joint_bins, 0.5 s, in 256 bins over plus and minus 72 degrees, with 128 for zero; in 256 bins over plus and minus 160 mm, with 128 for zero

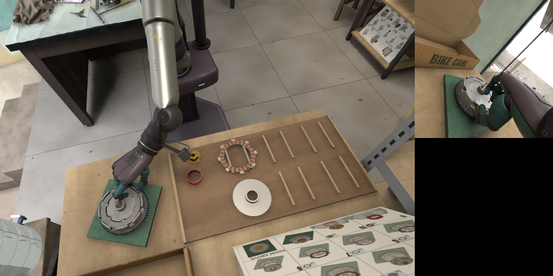R joints 6 27 -6 95 -80 40 107, 621 -240 59, 22 -36 -91, 46 -78 42, 13, tips 17 27 107, 18 66 108, 7 43 69, -10 41 61, -22 40 55. Torso joints 475. Camera 911 -68 689, -53 11 -84, 29 95 -6

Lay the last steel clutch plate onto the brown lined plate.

128 127 128 127 129 129 125 41 129 127 126 128 127 129 127 128 130 128 127 130 128 128 129 128
